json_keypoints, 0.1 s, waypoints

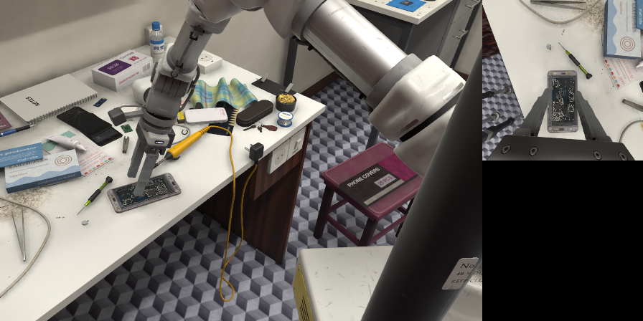R 437 417 803, -11 34 -94, 95 31 0, 48. Camera -256 306 1427, 77 -12 -63, -10 -99 7
{"arm": {"points": [449.9, 377.1, 915.1, 404.6, 406.8, 802.7, 469.7, 427.8, 802.8]}}

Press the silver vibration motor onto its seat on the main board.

{"arm": {"points": [422.9, 397.3, 925.1, 388.5, 436.4, 812.7, 449.7, 442.2, 812.8]}}
